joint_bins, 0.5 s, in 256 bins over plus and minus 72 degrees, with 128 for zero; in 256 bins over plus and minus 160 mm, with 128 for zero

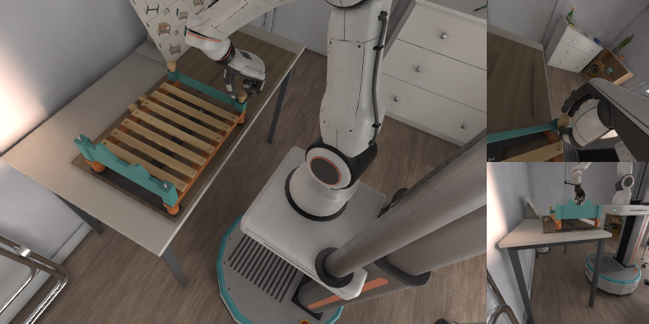R joints 10 13 123 -59 77 112, 432 -199 939, 0 1 -100, -53 -85 -1, 34, tips 21 38 177, 34 93 178, 10 94 177, -14 57 91, -31 58 80. Torso joints 541. Base. Camera 81 421 1617, 24 -48 -84, -83 -55 8

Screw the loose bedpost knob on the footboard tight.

134 105 157 109 74 105 42 128 130 128 128 122 128 127 121 129 128 128 129 129 126 132 128 128 128 128
